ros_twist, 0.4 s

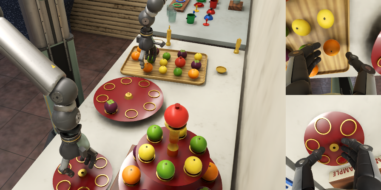R 604 -332 846, 0 0 -100, -5 100 0, 43, tips 0 -32 145, 23 29 146, 0 29 146, -23 29 146. L 326 277 866, 0 0 -100, 30 -95 1, 67, tips 0 43 145, 23 -42 147, 0 -42 146, -23 -42 147. Base. Camera 1129 -557 1585, -55 55 -63, 71 70 0

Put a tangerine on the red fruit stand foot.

right_twist: {linear: {x: 0.000, y: 0.000, z: 0.000}, angular: {x: 0.00, y: 0.00, z: 0.00}}
right_gripper: {position: 0.043}
right_thumb: {thumb_x: 0.000, thumb_y: 0.000, thumb_z: 0.000}
right_index: {index_x: 0.000, index_y: 0.000, index_z: 0.000}
right_middle: {middle_x: 0.000, middle_y: 0.000, middle_z: 0.000}
right_ring: {ring_x: 0.000, ring_y: 0.000, ring_z: 0.000}
left_twist: {linear: {x: -0.005, y: -0.004, z: -0.057}, angular: {x: 0.00, y: 0.00, z: 0.00}}
left_gripper: {position: 0.068}
left_thumb: {thumb_x: 0.000, thumb_y: 0.000, thumb_z: 0.000}
left_index: {index_x: 0.000, index_y: 0.000, index_z: 0.000}
left_middle: {middle_x: 0.000, middle_y: 0.000, middle_z: 0.000}
left_ring: {ring_x: 0.000, ring_y: 0.000, ring_z: 0.000}
cmd_vel: {linear: {x: 0.000, y: 0.000}, angular: {z: 0.000}}
